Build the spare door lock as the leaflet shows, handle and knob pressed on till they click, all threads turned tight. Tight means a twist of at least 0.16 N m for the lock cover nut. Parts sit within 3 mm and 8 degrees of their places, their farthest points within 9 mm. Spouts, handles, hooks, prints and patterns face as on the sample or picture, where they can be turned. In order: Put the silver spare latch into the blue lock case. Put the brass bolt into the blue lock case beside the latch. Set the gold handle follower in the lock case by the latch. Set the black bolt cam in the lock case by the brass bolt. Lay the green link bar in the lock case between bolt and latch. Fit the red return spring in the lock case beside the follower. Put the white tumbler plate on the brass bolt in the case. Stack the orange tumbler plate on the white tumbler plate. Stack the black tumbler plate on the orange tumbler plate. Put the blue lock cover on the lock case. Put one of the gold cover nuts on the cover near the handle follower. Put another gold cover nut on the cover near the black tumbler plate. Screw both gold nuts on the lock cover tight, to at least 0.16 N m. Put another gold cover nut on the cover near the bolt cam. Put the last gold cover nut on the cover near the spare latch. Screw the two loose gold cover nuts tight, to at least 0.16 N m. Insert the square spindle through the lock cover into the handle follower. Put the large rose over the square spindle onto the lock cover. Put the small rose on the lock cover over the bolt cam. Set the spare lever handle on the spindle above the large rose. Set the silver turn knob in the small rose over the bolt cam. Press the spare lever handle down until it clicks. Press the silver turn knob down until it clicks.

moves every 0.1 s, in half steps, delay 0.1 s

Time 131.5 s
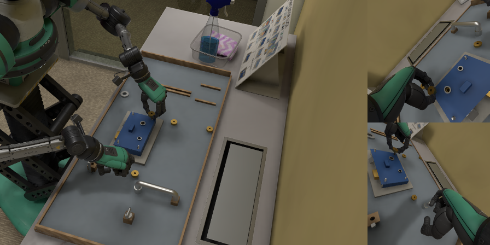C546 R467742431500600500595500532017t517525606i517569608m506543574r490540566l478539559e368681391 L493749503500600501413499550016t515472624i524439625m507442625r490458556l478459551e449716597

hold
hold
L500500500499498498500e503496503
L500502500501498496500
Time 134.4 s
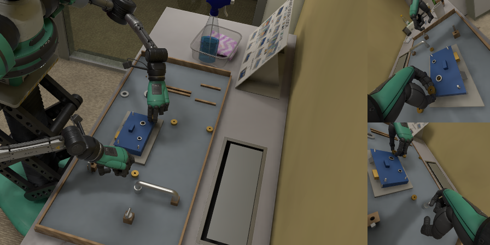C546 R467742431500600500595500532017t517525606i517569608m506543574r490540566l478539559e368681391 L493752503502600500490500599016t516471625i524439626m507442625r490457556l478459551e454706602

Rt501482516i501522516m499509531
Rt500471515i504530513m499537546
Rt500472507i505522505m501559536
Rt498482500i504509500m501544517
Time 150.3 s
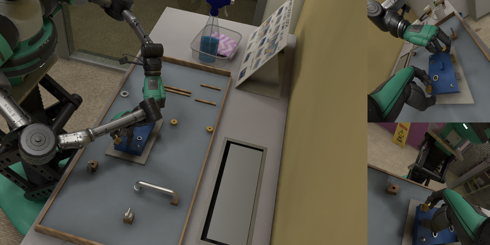C546 R468752474499600500420499560034t515524625i525576626m506570626r490540566l478540559e421700421 L488751506502600499488502599032t515476624i524430625m506428625r490460566l478461559e452705607

R459500504m500501500 L525500463
R460498472i500499500 L542498487
R465500457i500501500 L553498504
R472502457 L555500512t495497500m500499500
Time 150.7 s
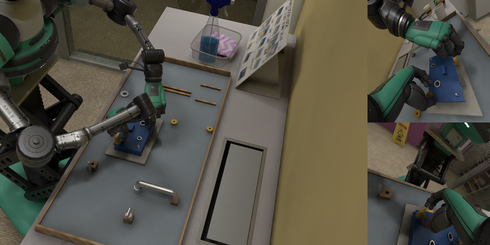C546 R462752475500600500420500560032t512522625i523568625m506569625r490540566l478540559e418701417 L491752500500600500488500599032t519478624i524431625m506431625r490460566l478461559e455706601

R499502458t505507499 L534502528t495494499
R529500464 L506500545t498497500
R541498496t501501500 L474498535t500499500
R538498529 L454498513t501500500
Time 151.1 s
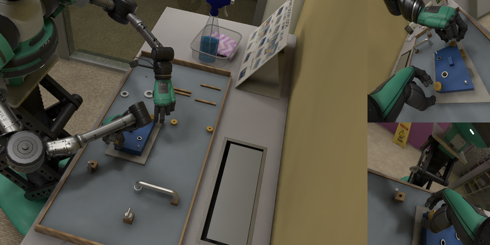C546 R462752467499600500420499560029t515525624i524569625m506569625r490540566l478540559e414700413 L498752505501600500488501599030t514475624i524431625m506430625r490460566l478461559e455705603

R537498544 L442502498i500502500
R535500543m499491498 L445506495
R516500537m499493498 L465508485i500501500m501505499
R494500525i498491499m500499500 L488506479
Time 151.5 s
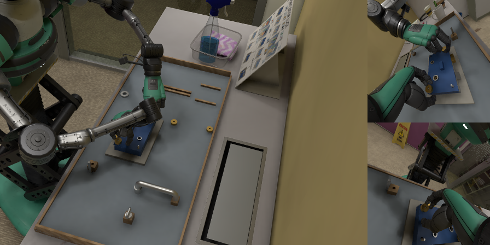C546 R467752472499600500420499560034t515525625i525576626m506571626r490540566l478540559e421700421 L489750506502600499488502599032t515475624i524431625m506427626r490460566l478461559e452705607

R488500513 L499502481i500499500m500503500
Ri500499500 Li500499500m500501500
Ri501501500m500501500 Lm500499500
hold
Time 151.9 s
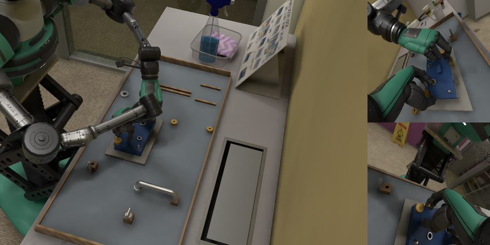C546 R467752477499600500420499560029t515524625i523568625m506569625r490540566l478540559e421701421 L487751503501600499488501599029t515475624i524430625m506432625r490460566l478461559e452706605

R498500501 L499500498
R488500507 L502500487
R478500510e492498490 L506500476
R472498493 L524498483
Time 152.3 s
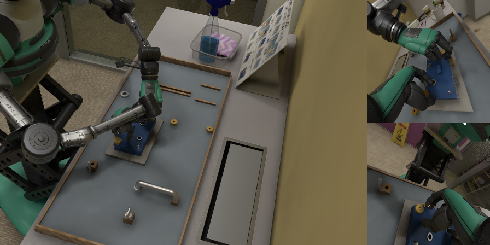C546 R466752477499600500420499560030t515525625i524569625m506569625r490540566l478540559e421701421 L487752502501600499488501599030t515475624i524430625m506431625r490460566l478461559e453706604

R470498471 L542498497
R468500459 L553500506
R471502455 L555500510t495499500
R499502456t505506499 L534502528t494495499
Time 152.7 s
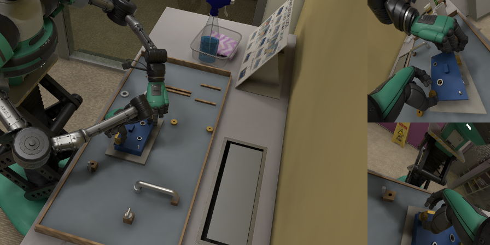C546 R461752474500600500420500560034t511520625i524569625m506569625r490540566l478540559e416701415 L492751500500600500488500599033t520479625i524430625m506430625r490460566l478461559e455706600

R529502464 L504500545t498498500
R541498496t500501500 L475498537t500499500
R536498529 L455500512t501500500
R537498544 L444502497i500502500
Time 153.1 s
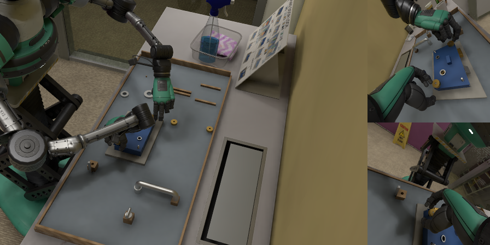C546 R463752467499600500420499560031t516525624i524569625m507573626r490540566l478540559e416700415 L496751507501600499488501599031t514475624i523429626m506430625r490460566l478461559e453705604

R533500543m499491498 L443506491i501503499
R505500543m499493499 L464508471i500502500m500505499
R473500538i497491499m500499500 L495506457i500501500m500504500
R460500506i499497500e478502476 L526500465i500499500
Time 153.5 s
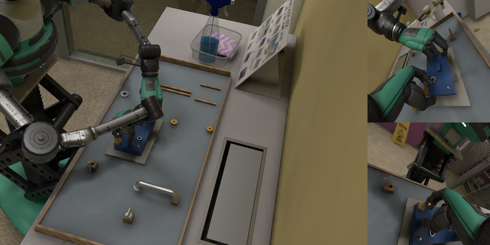C546 R468752475499600500420499560032t515525625i525574626m506569625r490540566l478540559e421701421 L487751505502600499488501599030t515475624i524431625m506429625r490460566l478461559e451706606

R463500473 L542498487i500499500m501500500
R465498457i500501500m500501500 L552498502m500499500
R471500455i500501500 L555500512
R498504454t508505500 L534502528t494495499e503486514
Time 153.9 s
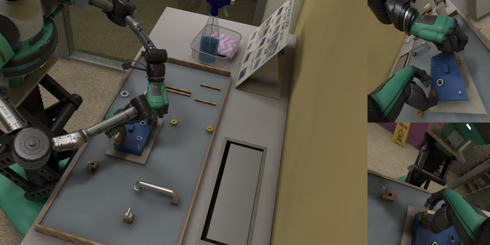C546 R461752474500600500420500560032t510521625i523568625m506569625r490540566l478540559e416701415 L492751500500600500488500599033t520479625i524431625m507431625r490460566l478461559e455707600

R529502464t504504499 L503500544t498498500
R541498496t501501500 L474498535
R538498529t499500500 L456498514t501500500
R538498546 L444500499
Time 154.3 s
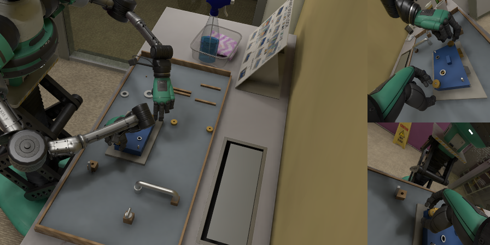C546 R462752466499600500420499560030t516525624i523569625m506571626r490540566l478540559e416700415 L497751506501600500488501599030t514476624i524430625m506430625r490460566l478461559e454704604

R534498545m499491498 L446506492i501503500
R506498545m499491498 L464508471m501505499
R473500538i498491499m500498500 L492506456m501505499
R460500506m500501500 L524498466
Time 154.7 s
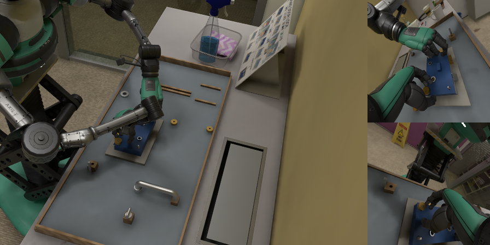C546 R468752476499600500420499560030t515525624i524572626m506568625r490540566l478540559e422701421 L487752504501600499488501599030t515475624i524431625m506430625r490460566l478461559e452705606

R461500474i500499500e470496464 L543498489m501500500
R465500457i500501500 L552500502m500499500
R471502455 L555500510t495499500
R499504456t507504500 L536502529t493497500
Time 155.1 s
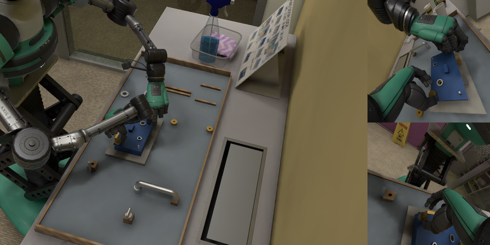C546 R461752474500600500420500560032t510521624i523568625m506569625r490540566l478540559e416701415 L492751500500600500488500599031t521478624i524431625m507431625r490460566l478461559e455706600

R531502463t504504500 L506502545
R543498495t501501500 L474500535t500499500
R536498529 L455498512t501500500
R536498544 L442502498
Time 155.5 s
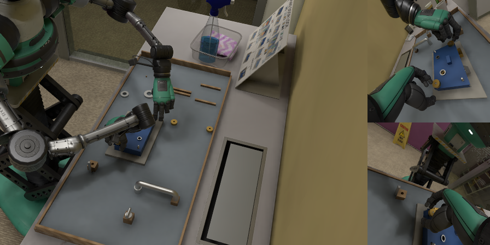C546 R463752467499600500420499560032t516525624i523569625m507574626r490540566l478540559e416700415 L497751507502600499488501599030t514475624i524429626m506431625r490460566l478461559e454705604

R534498547m498490498 L444508493
R506500547m499491498 L457508471m501503500
R473502538i498491499m500498500 L490506457m501504500
R459500504i500497500m500501501 L523500464
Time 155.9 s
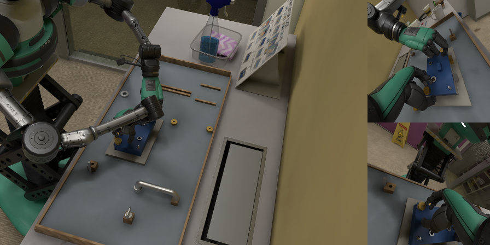C546 R469752475499600500420499560032t516525624i524574626m506569625r490540566l478540559e422701421 L487751505502600499488501599031t515475624i524431626m506428625r490460566l478461559e452706606

R463500473e470496464 L542498487m501500500
R465500457i500501500m500501500 L552498502m500499500
R471502455 L555498512
R499504456t507505500 L540502532t490497500
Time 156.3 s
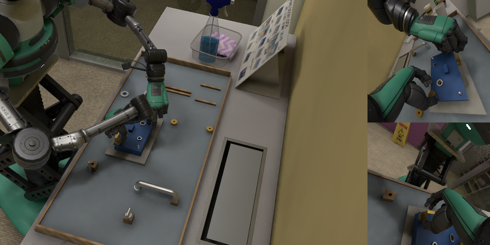C546 R460752473500600500420500560034t509520624i524568626m506569626r490540566l478540559e416701415 L493751500500600500488500599032t524478625i524431626m507431625r490460566l478461559e455707600

R532502465 L506504545t495498500
R541498496t500501500 L476500534t499500500
R536496527 L455498512e487492528
R537498544 L442500498
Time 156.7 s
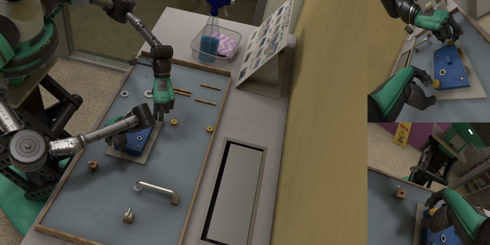C546 R463752467499600500420499560032t516525625i523569625m507574626r490540566l478540559e416700415 L497751507501600499488501599030t514475625i524429626m506430625r490460566l478461559e453705604

R533500543m498490498 L447508496t501500500
R504508522499502498500m499491498 L482514485m501504499
R473512495499504498500i498491499m500498500 L525520482m501505500
R469510486i499493499m500501500 L532518488
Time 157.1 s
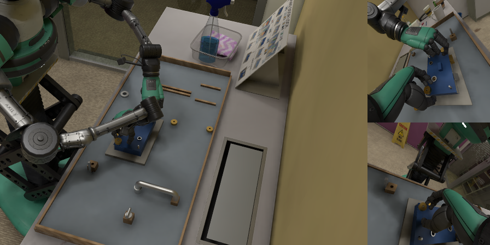C546 R467753474499600500420499560031t515525625i524573626m506568625r490540566l478540559e421701420 L488751505501600498488502599030t515476625i524431626m506430624r490460566l478461559e452705606

L514510493
Ri501500500 Lm499500500
Rt501499500i501502500 Lm500499500
Rt501503500i500498500m500498500 Lt500497500i500503500m500503500
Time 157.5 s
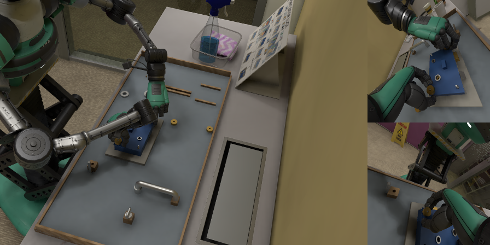C546 R464754472500600500421500561028t514525624i523567625m506569625r490540566l478540559e417702417 L492753503501600499488501599029t515476625i524431626m506432625r490460566l478461559e453706603

Rt500506500i500495500m500495500 Lt500495500i500506500m500505500
Lt500495500m500505500
Rt500506500i500495500m500495500 Lt500495500i499506500m500505500
Rt500505500i500501500m501500500 Lt500495500i499506500m500501500
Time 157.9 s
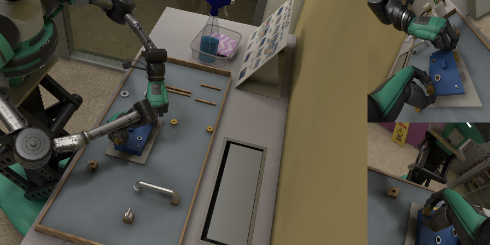C546 R464754472500600500421500561022t515528625i524565626m506565625r490540566l478540559e417702417 L492753503501600499488501599021t515472625i524436626m506435626r490460566l478461559e453706603

R500502500t500506500 Lt500494498i499504498m500504498
Rt501514495i499492497m500493497r500500499l501500499 L501500502t502480493i498510496m500511495r500500498l500500498
Rt503527489i498484495m499485494r500500497l501500498 Lt503473489i498514495m499514494r500500497
Rt505537481i497479492m498480490l501500497 Li498514495r500500497l501500497
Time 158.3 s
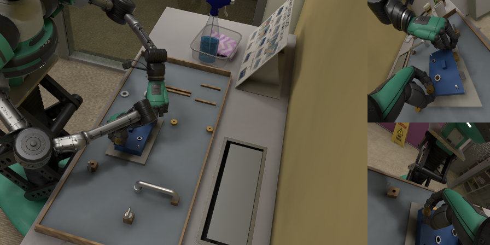C546 R464754472500600500421500561017t515532624i524564625m507564625r490540566l479540559e417702417 L492754503501600499488501599016t515469624i524438625m506437625r490460565l478460558e453706603

Rr500500497 Li497515495m499513494r500500497
Ri496481493m500481491r500500497l500500498 Lr500500497l501499498
Rm501484493r500500497l500500498 Lr500500497l500499498
R498500501500502500500t503535482r500500497l500500498 Lt503473489i497516494m500513494r500500497l500500498
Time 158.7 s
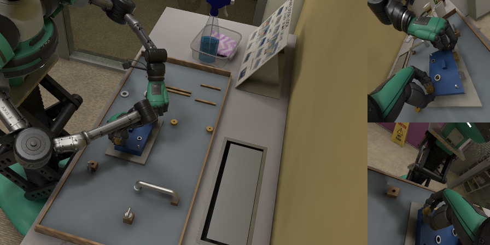C546 R464754472500600500421500561014t517533624i525563625m506561624r490540562l479540556e417702417 L492753503501600499488501599015t515468624i524438626m505438625r490460561l479460555e453706603

R497500499500512500500 L502498499500510500500t503470487i497518493m500515493l500500498
R497500499500526500500i496480492m501485493r500501497l500501498 L501498497500524500500t504466484i497520492m500517492r500499497l500499498
R497500499500540500500e475500477 L501498497500538500500t504465483l500499498
R497500499500548500500 L500498500500546500500l500499498
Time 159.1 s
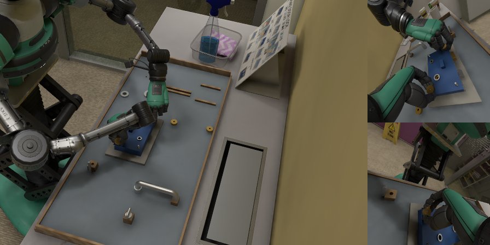C546 R464754472499600500429500571013t514533624i525562625m505561624r490541558l479540553e416702416 L492754503501600499499501600014t517468624i524438625m505439625r490459558l479459553e454706602

R499500498500550500500r499501498l500501498 L497498499500552500500t501465483r499499499
R500500500500552500500 L497498499500552500500
R500500500500552500500t509534483m500482491 L497498499500552500500t496465483i496521491r500498499
R501500502501550497500t511534484m500481491r500502499 L496498501500552500500
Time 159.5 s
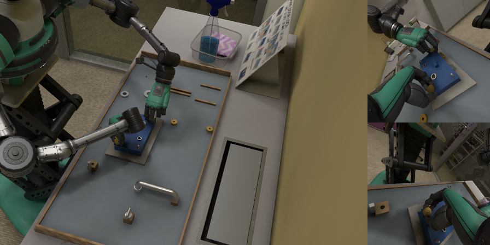C546 R463754472498600500459500591012t509535623i526560625m506563625r490542556l478541551e408702410 L493754503501600499534500594013t523468624i524438625m505441624r490458556l478458551e458706596

R501500502501544497500t514534483 L498498501500546500500
R503500503499536498500 L500498500500534500500t492466483i496519492
R503500503500522500500t518534483i495486494m498480490 L502498499502520499500
Lt490467483i495517493
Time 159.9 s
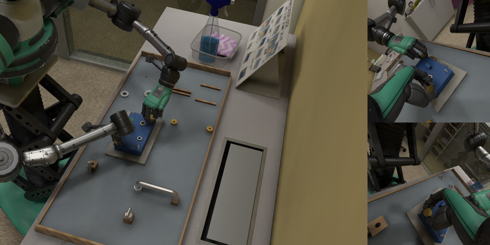C546 R463754472499600500486499599011t505535622i526557624m508564625r490543556l478542551e401703406 L492754503501600499559500580010t524466623i526441625m504441624r490457556l478458551e461705589

Rt521535483i495486494m497479490 L500498500500502500500
R505498502 Lt488467483
Rt517527489i496489495m498484493 L502498499t495474489i497513495m501511495
Rt506510498i498496499m500494498 Lt496491497i500505498m501504498
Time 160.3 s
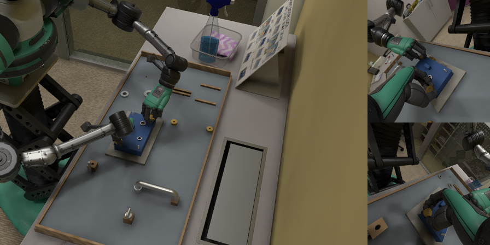C546 R463754472499600501488499599011t506535623i526557624m507564625r490543556l478542551e400703405 L492754503501600499561500579010t523466623i524440625m504441624r490457556l478458551e461705588

Rt499500500i500501500m501500500 Lt500501500i501500500m500499500
Rt500499500m501501500 Li500499500
Rt501499500i500502500m501502500 Lt499501500i499498500m500498500
Rt501498500i500502500m501502500 Lt499501500i500498500m500498500
Rt502493500i500505500m500505500r500499501l500499501 Lt497506500i500495500m500494500r500501501l500501501
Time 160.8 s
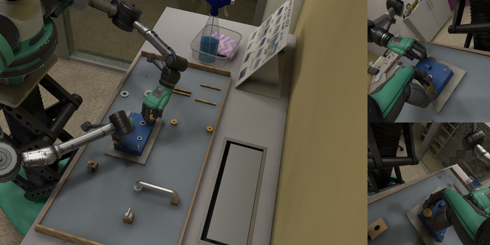C546 R463754472499600501488499599016t504532623i527560625m508566625r490543556l478542551e400703405 L492753503501600499561500579015t525468624i525438625m504439625r490457556l478458551e461705588

Rt506491501i500508500m499505500r500499502 Lt493508500i499493500m501492500r500501502
Rt508494501i498509500m498503500r500498506l501498505 Lt492507501i499493500r500502506l501502505
Rt507498501i497505500m498499500r500499504l501499504 Lt494503500i499497500m502497500r500501504l501501504
Ri497501501r500499506 Lt497500500
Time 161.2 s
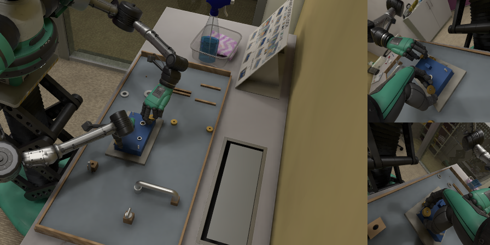C546 R464754472499600501488499599029t509525624i527567625m508571625r490542557l478541552e400703406 L493753503501600499561500579028t520475624i524432625m505432625r490458557l478459552e461705588

Rt502500500r500499505l501499503 Li500501500m501501501r500502503l500500503
Rr500498503 Lt499500500r500502503
Rt501500500r500500502l500499502 Lr500501503l500500503
Rr500500501l500500501
